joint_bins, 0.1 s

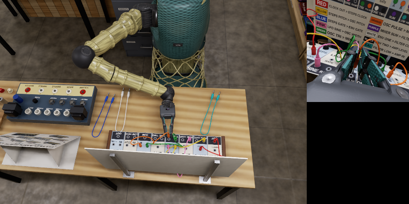R joints 111 30 53 125 -1 84 121, 789 -27 965, 100 9 -2, 9 -100 0, 12. Torso joints 528. Base. Camera 1233 19 2160, -46 -10 -88, -8 99 -7

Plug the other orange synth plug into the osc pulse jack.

127 128 128 128 127 128 128 0 128 128 128 128
